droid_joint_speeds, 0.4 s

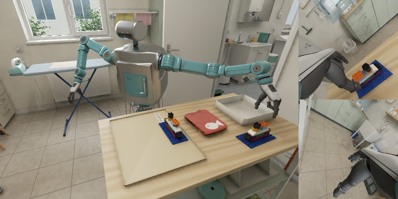R joints 48 117 -85 131 11 -14 82, 322 -467 -4, 0 0 -100, 100 0 0, 96, tips 15 -12 123, 21 106 124, 4 106 125. L joints 137 109 -92 62 69 -74 -5, 276 819 167, 1 -1 -100, -70 -71 0, 51, tips 16 -2 124, 15 -92 126, 6 -44 74. Torso joints 197. Base. Camera 1133 554 604, -80 -36 -47, -40 92 -1

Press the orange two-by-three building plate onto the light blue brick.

[0.00, 0.02, 0.01, 0.01, 0.00, 0.01, 0.00, 0.00, 0.000, 0.000, 0.000, 0.000, 0.000, 0.000, 0.000, 0.000, 0.000, 0.03, 0.03, 0.23, 0.26, -0.18, -0.28, 0.10, 0.45, -0.004, 0.005, 0.001, 0.000, 0.000, 0.000, 0.000, 0.000, 0.000, -0.004, 0.000, 0.000, 0.000]
